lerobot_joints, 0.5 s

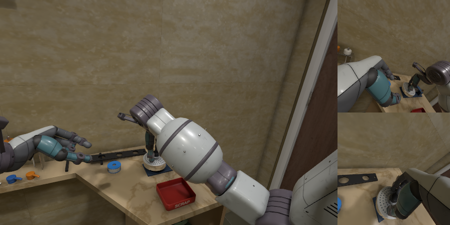R joints 24 6 -21 106 -27 -108 67, 622 -173 74, 0 0 -100, 52 -85 0, 46, tips 21 25 153, 33 91 154, 9 91 154. L joints 16 34 -14 112 79 -51 25, 576 93 193, -14 -86 -49, -98 18 -4, 29, tips 21 -24 153, 22 -92 154, 8 -54 93. Torso joints 560. Base. Camera 98 157 476, 76 -56 -33, -57 -82 6
{"right_j1.pos": 24.2, "right_j2.pos": 5.6, "right_j3.pos": -20.5, "right_j4.pos": 105.8, "right_j5.pos": -26.9, "right_j6.pos": -107.7, "right_j7.pos": 67.2, "right_grip.pos": 39, "right_thumb_x.pos": 21.2, "right_thumb_y.pos": 24.6, "right_thumb_z.pos": 153.3, "right_index_x.pos": 33.4, "right_index_y.pos": 91.1, "right_index_z.pos": 154.5, "right_middle_x.pos": 8.8, "right_middle_y.pos": 90.9, "right_middle_z.pos": 154.4, "left_j1.pos": 16.0, "left_j2.pos": 34.5, "left_j3.pos": -14.4, "left_j4.pos": 111.9, "left_j5.pos": 79.0, "left_j6.pos": -50.8, "left_j7.pos": 25.5, "left_grip.pos": 24, "left_thumb_x.pos": 20.9, "left_thumb_y.pos": -23.9, "left_thumb_z.pos": 153.2, "left_index_x.pos": 21.7, "left_index_y.pos": -92.4, "left_index_z.pos": 154.4, "left_middle_x.pos": 8.2, "left_middle_y.pos": -54.0, "left_middle_z.pos": 92.8, "t1.pos": 559.9, "forward.pos": 0.0, "left.pos": 0.0, "turn_left.pos": 0.0}

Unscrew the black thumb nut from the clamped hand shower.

{"right_j1.pos": 24.7, "right_j2.pos": 5.5, "right_j3.pos": -20.9, "right_j4.pos": 106.9, "right_j5.pos": -27.6, "right_j6.pos": -109.2, "right_j7.pos": 66.3, "right_grip.pos": 14, "right_thumb_x.pos": 21.8, "right_thumb_y.pos": 39.5, "right_thumb_z.pos": 152.3, "right_index_x.pos": 33.4, "right_index_y.pos": 77.4, "right_index_z.pos": 154.5, "right_middle_x.pos": 8.8, "right_middle_y.pos": 77.1, "right_middle_z.pos": 154.4, "left_j1.pos": 16.1, "left_j2.pos": 34.5, "left_j3.pos": -14.4, "left_j4.pos": 112.0, "left_j5.pos": 79.0, "left_j6.pos": -50.8, "left_j7.pos": 25.6, "left_grip.pos": 24, "left_thumb_x.pos": 20.7, "left_thumb_y.pos": -23.4, "left_thumb_z.pos": 153.1, "left_index_x.pos": 21.8, "left_index_y.pos": -91.7, "left_index_z.pos": 154.9, "left_middle_x.pos": 8.1, "left_middle_y.pos": -53.9, "left_middle_z.pos": 92.9, "t1.pos": 559.6, "forward.pos": -0.1, "left.pos": 0.0, "turn_left.pos": 0.0}
